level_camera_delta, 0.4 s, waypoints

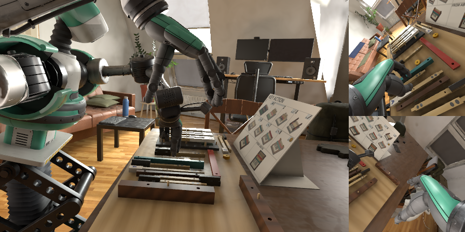R 16 48 408, 1 100 0, 99 -1 12, 96, tips 15 -12 123, 21 106 124, 4 106 125, -13 107 122, -28 104 102. L 14 261 715, 1 100 6, -9 6 -99, 16, tips 15 -31 124, 24 -63 126, 6 -62 125, -10 -40 66, -22 -39 59. Base. Camera 352, 1 20 98, 100 -5 0

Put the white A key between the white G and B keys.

R500500501t500500500 L502563495499495501501t500500500i500500500m500500500r500500499l500500500 B500500500
